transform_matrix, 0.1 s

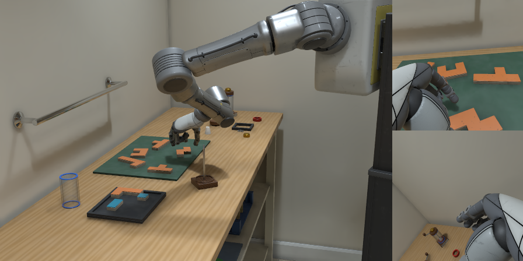R 293 -484 403, 70 55 -47, 57 -82 -10, 104, tips 9 -10 133, 25 112 135, 7 113 135, -11 113 131. L 605 122 58, 27 -35 -90, -77 -64 2, 43, tips 12 -10 134, 17 -91 136, 7 -47 80, -11 -43 71. Base. Camera -468 1495 600, 57 -77 -27, -81 -59 -1
right matrix: 0.437 0.570 0.696 0.293 0.195 -0.815 0.545 -0.484 0.878 -0.102 -0.468 0.403; gripper: 0.104; thumb: 0.009 -0.010 0.133; index: 0.025 0.112 0.135; middle: 0.007 0.113 0.135; ring: -0.011 0.113 0.131
left matrix: 0.584 -0.767 0.267 0.605 -0.684 -0.641 -0.348 0.122 0.438 0.021 -0.899 0.058; gripper: 0.043; thumb: 0.012 -0.010 0.134; index: 0.017 -0.091 0.136; middle: 0.007 -0.047 0.080; ring: -0.011 -0.043 0.071
base: 0.000 0.000 0.000

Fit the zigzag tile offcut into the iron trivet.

right matrix: 0.436 0.570 0.697 0.293 0.196 -0.815 0.545 -0.485 0.879 -0.101 -0.467 0.403
left matrix: 0.587 -0.762 0.272 0.605 -0.678 -0.647 -0.349 0.122 0.442 0.020 -0.897 0.055; index: 0.017 -0.092 0.136
